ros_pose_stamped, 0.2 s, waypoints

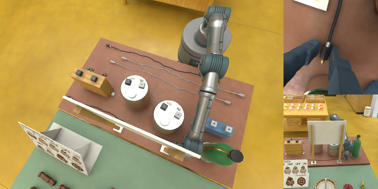R 791 -35 13, 1 5 -100, -98 18 0, 25. Base. Camera 826 -217 980, -31 -15 -94, -22 97 -9
pose: {position: {x: 0.7908, y: -0.0352, z: 0.0127}, orientation: {x: -0.641, y: 0.767, z: 0.014, w: 0.019}}
gripper: {position: 0.0253}
base: {forward: 0.0000, left: 0.0000, turn_left: 0.000}

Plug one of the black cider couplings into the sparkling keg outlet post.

pose: {position: {x: 0.7911, y: -0.0355, z: 0.0112}, orientation: {x: -0.641, y: 0.767, z: 0.013, w: 0.021}}
gripper: {position: 0.0003}
base: {forward: 0.0002, left: 0.0002, turn_left: 0.000}
